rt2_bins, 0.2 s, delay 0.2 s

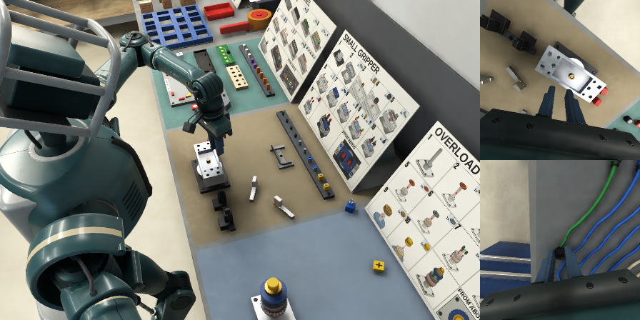R 400 -676 25, 1 -1 -100, 95 32 1, 20. L 354 243 110, 0 1 -100, -35 94 1, 20. Base. Camera 225 -674 938, 15 71 -69, 96 -27 -7

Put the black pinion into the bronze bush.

0 128 128 144 128 128 128 254 128 128 128 128 128 128 208 128 128 128
